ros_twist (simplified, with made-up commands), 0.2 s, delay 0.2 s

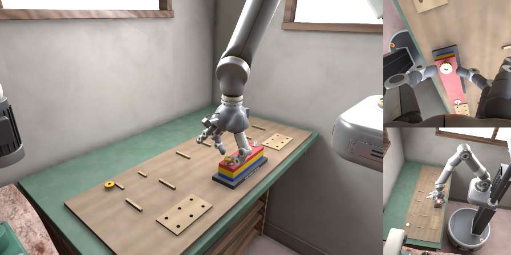R 442 137 102, 0 0 -100, 98 -21 0, 39, tips 0 -32 158, 30 124 157, 0 30 160, -30 123 158. Base. Camera -1 708 516, 67 -62 -40, -68 -73 0

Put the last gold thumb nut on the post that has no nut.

twist: {linear: {x: 0.146, y: 0.190, z: 0.002}, angular: {x: 0.01, y: -0.03, z: -0.01}}
gripper: {position: 0.040}
thumb: {thumb_x: 0.000, thumb_y: 0.000, thumb_z: 0.000}
index: {index_x: 0.000, index_y: 0.000, index_z: 0.000}
middle: {middle_x: 0.000, middle_y: 0.000, middle_z: 0.000}
ring: {ring_x: 0.000, ring_y: 0.000, ring_z: 0.000}
cmd_vel: {linear: {x: 0.000, y: 0.000}, angular: {z: 0.00}}
